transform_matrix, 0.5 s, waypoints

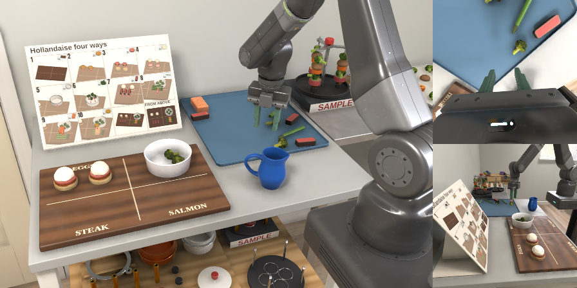R 521 55 94, 0 0 -100, -65 -76 0, 43. Base. Camera -384 551 696, 78 -30 -55, -34 -94 3
matrix: 0.757 -0.653 -0.002 0.521 -0.653 -0.757 0.002 0.055 -0.003 0.000 -1.000 0.094; gripper: 0.043
base: 0.000 0.000 0.000

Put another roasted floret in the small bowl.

matrix: 0.604 -0.797 -0.005 0.524 -0.797 -0.604 -0.005 -0.007 0.001 0.007 -1.000 0.061
